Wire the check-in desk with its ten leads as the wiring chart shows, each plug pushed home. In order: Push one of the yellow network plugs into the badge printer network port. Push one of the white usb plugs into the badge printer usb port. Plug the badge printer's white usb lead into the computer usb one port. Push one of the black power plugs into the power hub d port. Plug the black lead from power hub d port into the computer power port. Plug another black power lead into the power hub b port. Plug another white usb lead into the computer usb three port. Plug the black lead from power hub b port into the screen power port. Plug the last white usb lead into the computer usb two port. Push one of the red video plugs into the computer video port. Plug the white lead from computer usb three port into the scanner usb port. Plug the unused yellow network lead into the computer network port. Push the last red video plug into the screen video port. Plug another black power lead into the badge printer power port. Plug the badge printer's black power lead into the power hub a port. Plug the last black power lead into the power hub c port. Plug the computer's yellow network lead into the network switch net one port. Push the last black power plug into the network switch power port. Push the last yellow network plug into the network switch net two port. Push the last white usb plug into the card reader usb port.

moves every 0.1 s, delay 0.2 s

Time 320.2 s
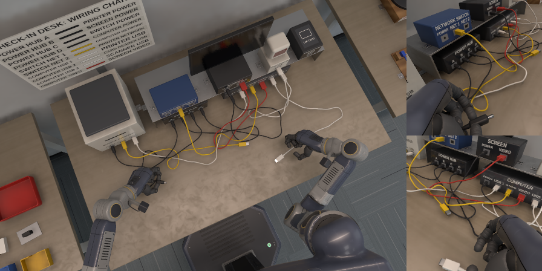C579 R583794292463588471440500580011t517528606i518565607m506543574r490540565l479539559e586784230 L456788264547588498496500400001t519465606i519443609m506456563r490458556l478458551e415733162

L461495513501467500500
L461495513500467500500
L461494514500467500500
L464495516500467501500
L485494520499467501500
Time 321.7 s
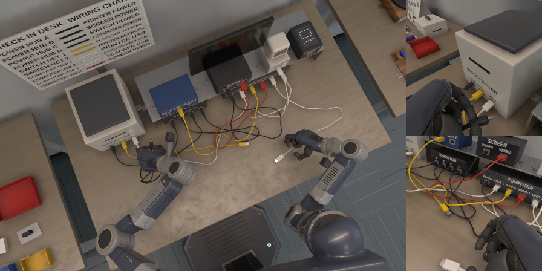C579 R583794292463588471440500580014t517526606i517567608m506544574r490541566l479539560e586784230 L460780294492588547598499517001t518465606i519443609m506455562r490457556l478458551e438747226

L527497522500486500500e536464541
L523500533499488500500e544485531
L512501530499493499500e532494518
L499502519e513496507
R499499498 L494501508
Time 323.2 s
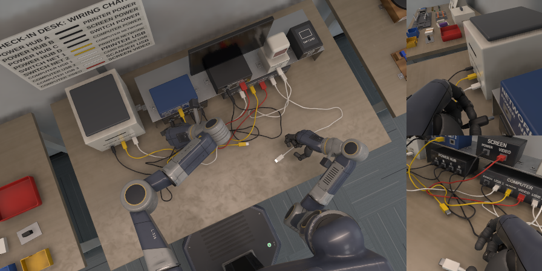C579 R583794292462588471440500580014t517526606i517567608m506544574r490541566l479539560e586784229 L473779311480588543590500543001t518465606i519443609m506455562r490457556l478458551e455729247

hold
L499499500502499496500
L498498502504498491500
L497498502505498489500
L497499502506498488500
L498499503506497488500
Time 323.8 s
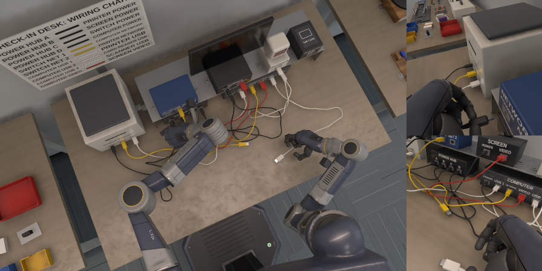C579 R583794292462588471440500580014t517526606i517567608m506544574r490541566l479539560e586784229 L473779312486588546589491545001t518465606i519443609m506455562r490457556l478458551e452730245

L498499503505497488500
L498499503504498491500
L497499504503499494500t503475482i506527476
L497499504
L497499504
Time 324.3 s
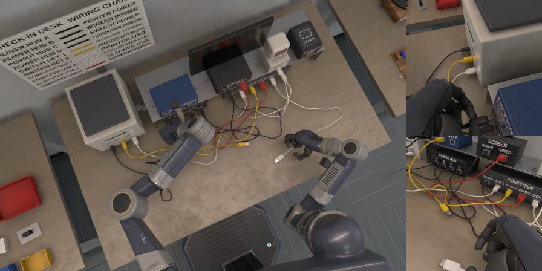C579 R583794292463588471440500580014t517526606i517567608m506544574r490541566l479539560e586784229 L472779314501585553583469547001t518465606i519443609m506455562r490457556l478458551e447733241

L498499504e501495502
L498499504
hold
L499499502
hold
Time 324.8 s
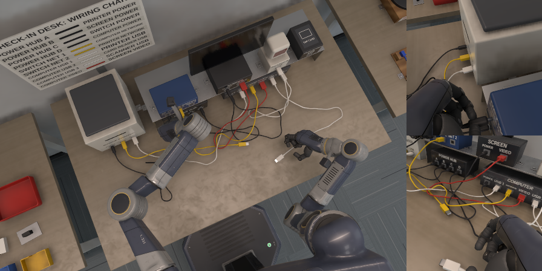C579 R583794292463588472440500580014t517526606i517567608m506544574r490541566l479539560e586784229 L471779317502584553582468547001t517464606i519442609m506455562r490457556l478458551e447731242

hold
hold
L499498503
L499497505
L499497506
L499498507
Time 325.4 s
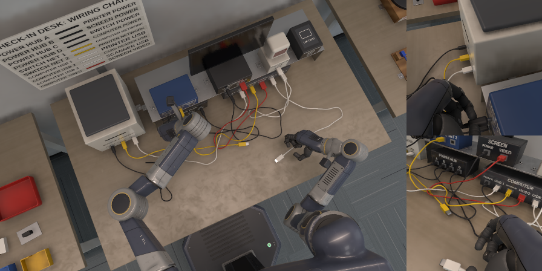C579 R583794292463588472440500580014t517526606i517567608m506544574r490541566l479539560e586784229 L471778317503585553582468547001t517464606i519442609m506455562r490457556l478458551e447731242

L498498506
hold
Lt505476484
hold
hold
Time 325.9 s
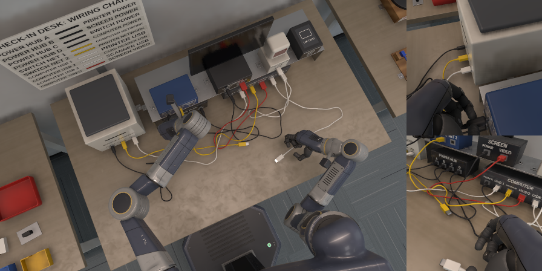C579 R583794292463588472440500580014t517526606i517567608m506544574r490541566l479539560e586784229 L471778318502585553582468547001t515464606i519442609m506455562r490457556l478458551e448731243

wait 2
L499499504
L499499505
L498499507
L498499507
L498499507
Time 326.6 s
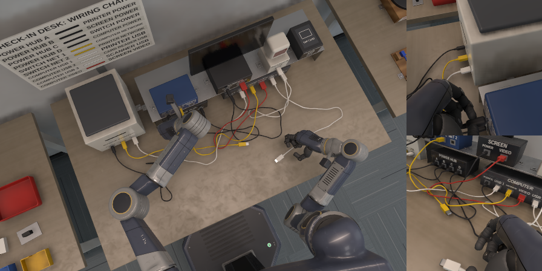C579 R583794292463588472440500580014t517526606i517567608m506544574r490541566l479539560e586784229 L471778318502585553582468547000t515464605i519442608m506455562r490457556l478458551e448731243

hold
hold
Lt508477485
hold
L500498504
L500498505
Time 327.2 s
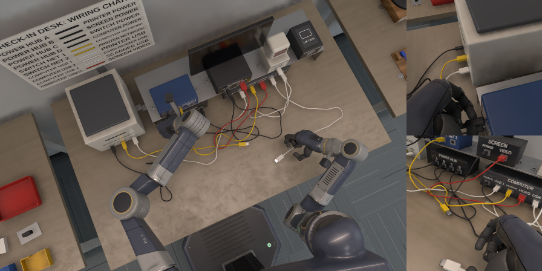C579 R583794292463588472440500580014t517526606i517567608m506544574r490541566l479539560e586784229 L470778319502585553582468547000t514463605i519442609m506455562r490457556l478458551e448731243

L500498506
L500498505
L500499500
L500499496t507482490i505523483
L500499495t502493497i501509495
Lt499500500i500499500
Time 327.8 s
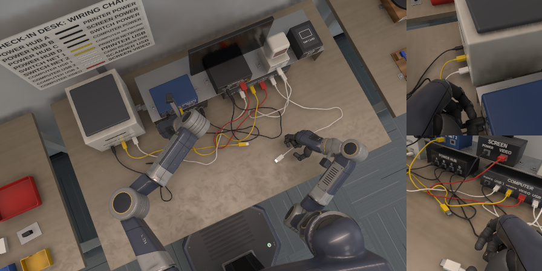C579 R583794292463588471440500580014t517526606i517567608m506544574r490541566l479539560e586784229 L470778319502584554582468547001t515464606i519442609m506455562r490457556l478458551e448731242

Lt499501499i500497500
Lt499503500i500496500
Li500497499
Lt500502500i500498500
Lt502501500i500499500m500501505r500502504l500502504
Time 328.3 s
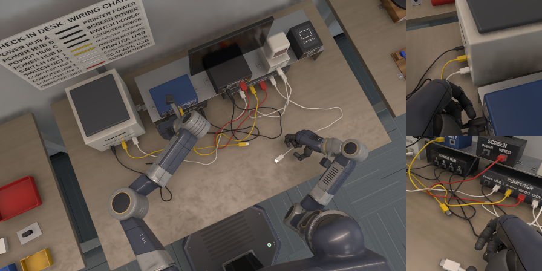C579 R583794292462588472440500580014t517526606i517567608m506544574r490541566l479539560e586784229 L470778318502584554582468547006t514467606i518439609m506455562r490457556l478458551e447731242

L500499499m500501506r500501504l500501503
L501494496t502500500i499500499m500500506r500502507l501502506
L503488491t502504500i499496499m500500506l500500503
L511483475500504500500t501505500i499495499m500501505r500500503l500500503e489496495
L521482461500509501500t501504501m500501504r500500502l500500502e485498491
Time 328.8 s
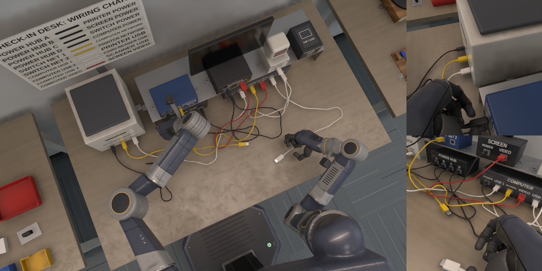C579 R583794292462588471440500580014t517526606i517567608m506544574r490541566l479539560e586784229 L471776317502584554582468547008t517469606i518437608m506455570r490460563l478460556e446731242

L528492464499519503500r500500502e489501492
L533504476498528505500e494502495
L533512487499532506500r500500501l501500501e496501497
L531515494500534506500r500500501e496500497
L529515497500534506500l500501501e495499497
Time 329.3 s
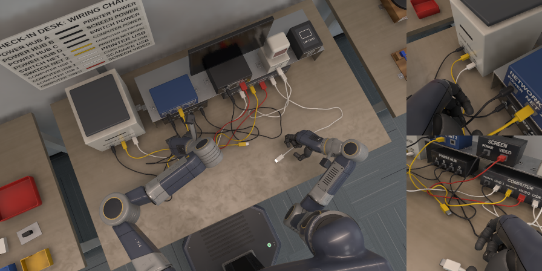C579 R583794292462588471440500580014t517526606i517567608m506544574r490541566l479539560e586784229 L487774302517586549596475510013t517473607i517433607m506456574r490460565l478460559e441731238

L527514498501534505500e494498496
L526514498502534505500e492497495
L526514498503534505500e492497495
L526514498504534504500e492496495
L527514499504534504500
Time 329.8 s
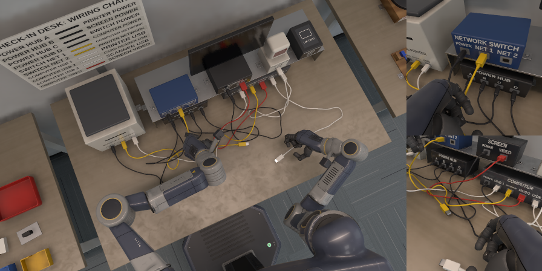C579 R583794292463588471440500580014t517526606i517567608m506544574r490541566l479539560e586784229 L503783301535588533584486448013t518473607i517433607m506456574r490460566l478461560e438729237

L528515499505534504500
L530516498505534503500e497499498
L533518498505533501500e501497502
L535518499505531501500e508499507
L530515499504521501500e511503508
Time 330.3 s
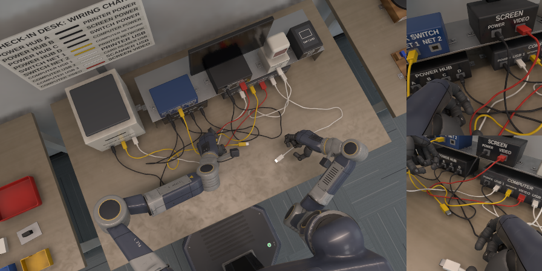C579 R583794292463588472440500580014t517526606i517567608m506544574r490541566l479539560e586784229 L520792299545588513535496406013t518473607i517433607m506456574r490460566l478461560e437728236

L522511499502511500500e511505507
L511506499501504499500e507503504
L503501499e502501501
Le501501500
hold
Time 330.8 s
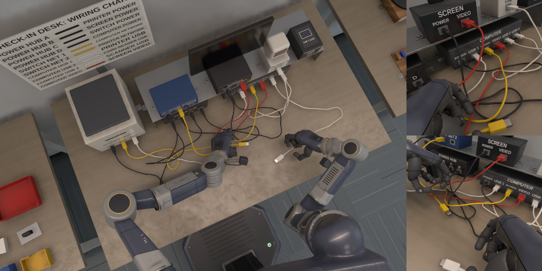C579 R583794292463588472440500580014t517526606i517567608m506544574r490541566l479539560e586784230 L531798299546588507514500401013t518473607i517433607m506456574r490460566l478461560e442730239

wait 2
L500499500
L500498500
hold
L499499499
hold
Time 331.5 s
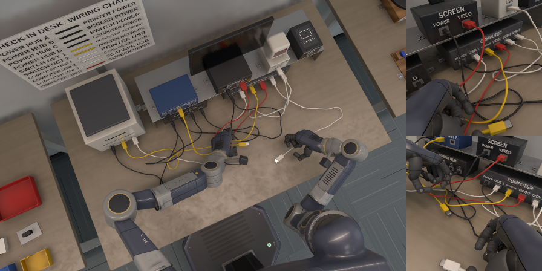C579 R583794292462588471440500580014t517526606i517567608m506544574r490541566l479539560e586784229 L530797299546588507514500401013t518473607i517433607m506456574r490460566l478461560e442730239

hold
L505504499500503501500
L511508500500507502500
L513509500500509503500
L513510500500510503500
L510514499500508502500
L507516499500504501500
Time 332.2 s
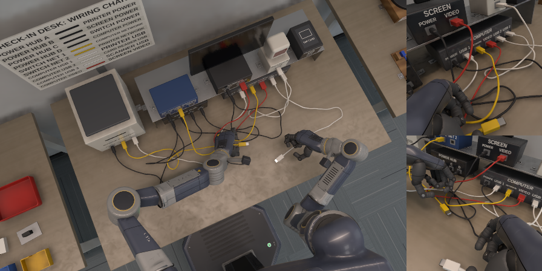C579 R583794292463588471440500580014t517526606i517567608m506544574r490541566l479539560e586784229 L535801300544590502504500400013t518473607i517433607m506456574r490460566l478461560e446728243

L503513499500502501500
L500507498
L500504496
L500502493e499501499
L499501492
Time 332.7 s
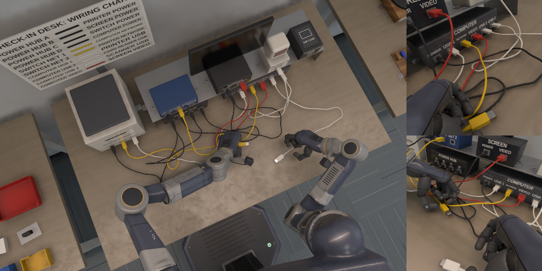C579 R583794292463588471440500580014t517526606i517567608m506544574r490541566l479539560e586784229 L537808299542591499497500400013t518473607i517433607m506456574r490460566l478461560e449732243

L499501492
L500502492
L500501493
L499500495
hold
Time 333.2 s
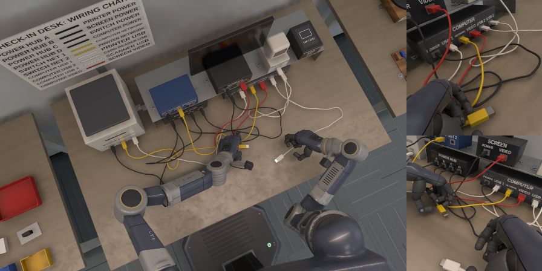C579 R583794292462588471440500580014t517526606i517567608m506544574r490541566l479539560e586784229 L538809296542591499497500400013t518473607i517433607m506456574r490460566l478461560e448733242

L500500499
Lt500496500i500504501
Lt500495500
Li501505500
Li501506500
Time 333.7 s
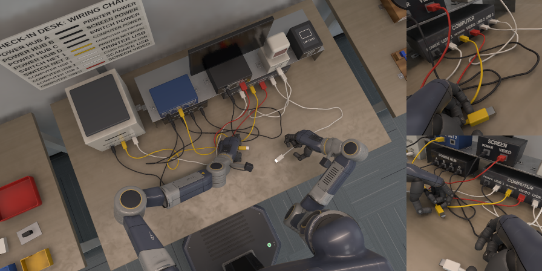C579 R583794292462588471440500580014t517526606i517567608m506544574r490541566l479539560e586784229 L537809295542591499497500400010t518471607i517434608m506456574r490460566l478461560e448733242

Li501506500
Lt500499500i501506500
Lt501497498i501505497
Lt502485492i503515490m500500498r500500498l501499498
Lt503475484i505523482m500500497r500500497
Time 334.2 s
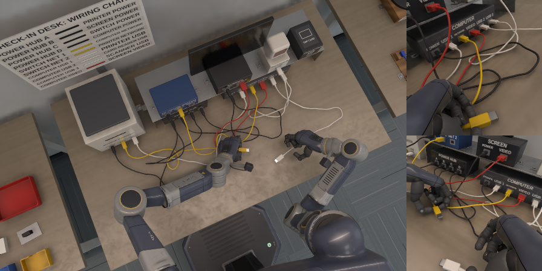C579 R583794292463588471440500580014t517526606i517567608m506544574r490541566l479539560e586784229 L537809295542591499497500400004t518468607i519441609m506456574r490460566l478461560e448733242

Lt503472482i506526480m500500497r500500497l501499497
Lt503472481m500500497r500500497
Li506526479m500500497r500500497l500500498
Lt503472480i506527478m500500497r500500497l500500498
Lm500500497r500500497l500500498
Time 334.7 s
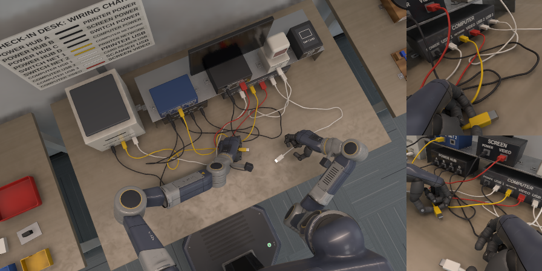C579 R583794292463588471440500580014t517526606i517567608m506544574r490541566l479539560e586784229 L537809295542591499497500400003t518466607i518441609m507456570r490460562l479460556e448733242

hold
L500499498i506528478m500500497r500499497l500499498
L500497495
L500495489
L501494478500503499500m500499498r500499499l500499498
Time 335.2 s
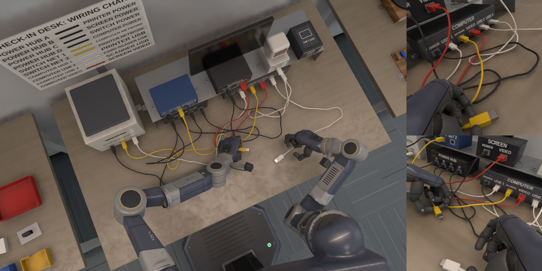C579 R583794292463588471440500580014t517526606i517567608m506544574r490541566l479539560e586784229 L537809295542591499497500400002t518466607i519441609m507456565r490459558l478459553e447733241

L501493468500506499500e486498492
L499494464500509498500e484495491
L497497464500511498500r499499499
L494498464499511498500
L491498464499511498500
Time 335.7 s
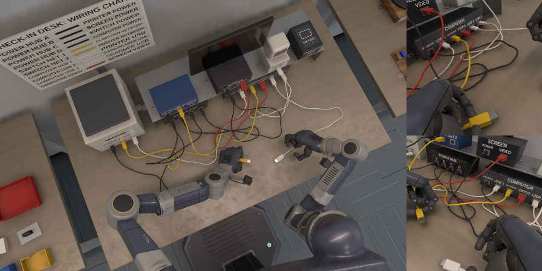C579 R583794292462588471440500580014t517526606i517567608m506544574r490541566l479539560e586784229 L538806280544590495487501401003t518466607i518441609m507455563r490458557l478458551e440733236

L488499465499511498500
L487499467499510499500
L490499474499507499500e487491490
L493500483500504499500e492494493
L497500491e496497497
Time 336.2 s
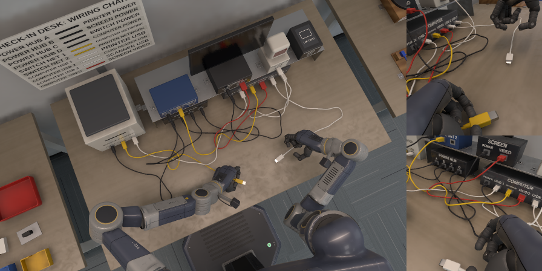C579 R583794292462588471440500580014t517526606i517567608m506544574r490541566l479539560e586784229 L532805261544588485468500405003t518466607i518441609m507455563r490457556l478458551e430730228

Le499498500
hold
hold
hold
hold
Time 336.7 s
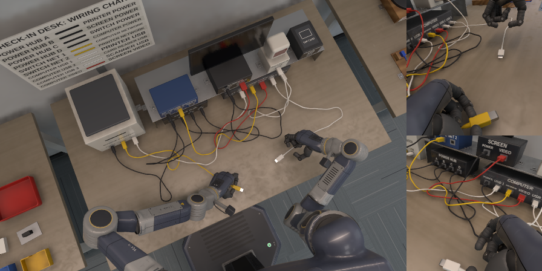C579 R583794292463588471440500580014t517526606i517567608m506544574r490541566l479539560e586784229 L531805258545588484466500406003t518466607i518441609m507455563r490457556l478458551e429729227

L497495501
L495488503
L490475508
L486465511500499500500
L484464514500493500500
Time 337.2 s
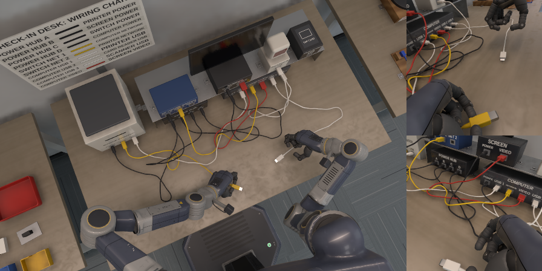C579 R583794292463588471440500580014t517526606i517567608m506544574r490541566l479539560e586784229 L528800260545588484466500406003t518466607i518441609m507455563r490457556l478458551e427722228

L484468516500486500500
L485474517500478500500e492498490
L486479517500472500500e497513494
L488484518500470500500
L490487518500469500500
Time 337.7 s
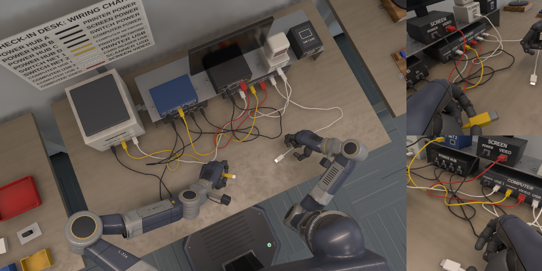C579 R583794292463588471440500580014t517526606i517567608m506544574r490541566l479539560e586784229 L520783270547588499498500400003t518466607i518441609m507455563r490457556l478458551e423714225

L491489517500469501500e516521516
L491491517500469501500e523516522
L492492518500468500500e527516524
L492493517500468500500e530516524
L492494517501468501500e533515524
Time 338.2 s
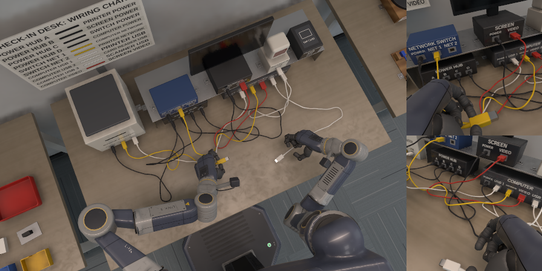C579 R583794292463588471440500580014t517526606i517567608m506544574r490541566l479539560e586784229 L514777281540588525554499416003t518466607i518441609m507455563r490457556l478458551e432724233

L492495517501468501500e535512523
L492496517500468501500e535509521
L492497518500468501500e534508518
L491499519500469500500e534507515
L491500519500469500500e532507512
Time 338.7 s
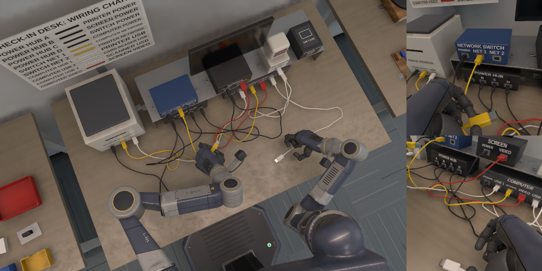C579 R583794292463588471440500580014t517526606i517567608m506544574r490541566l479539560e586784229 L508775292517588543593500463003t518466607i518441609m507455563r490457556l478458551e450730244

L490502520500469500500e534504512
L490504522500469501500e533494513
L489504524500470501500e532489512
L487504527501472500500e532490510
L485506531501479500500e530493507
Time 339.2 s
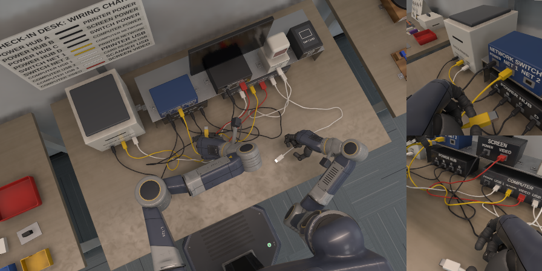C579 R583794292463588471440500580014t517526606i517567608m506544574r490541566l479539560e586784229 L502776305489589545598501521003t518466607i518441609m507455563r490457556l478458551e468730251

L484506533501487500500e527494505
L486504524500494500500
L491501514
L495499506501500500500
L498499501
